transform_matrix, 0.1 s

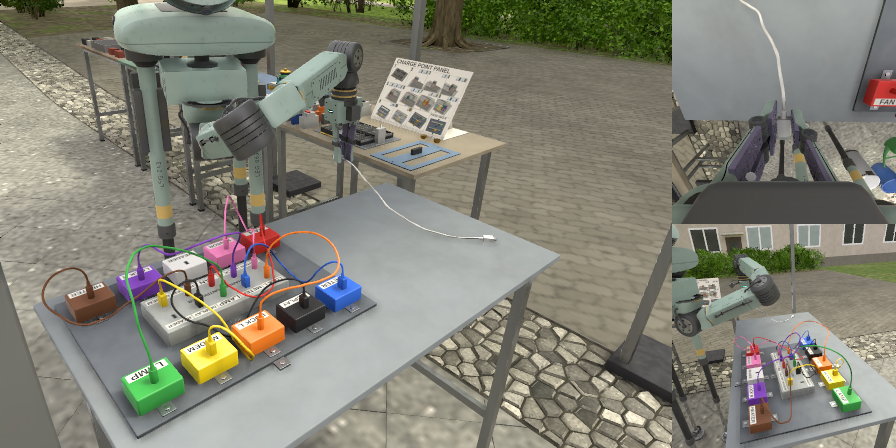R 372 309 195, 0 1 -100, 35 -94 -1, 17. Base. Camera 1500 -171 628, -82 34 -46, 37 93 3
matrix: 0.936 0.352 0.002 0.372 0.352 -0.936 0.011 0.309 0.005 -0.010 -1.000 0.195; gripper: 0.017
base: 0.000 0.000 0.000

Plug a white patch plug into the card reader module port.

matrix: 0.936 0.352 0.002 0.403 0.352 -0.936 0.002 0.254 0.002 -0.001 -1.000 0.192; gripper: 0.014
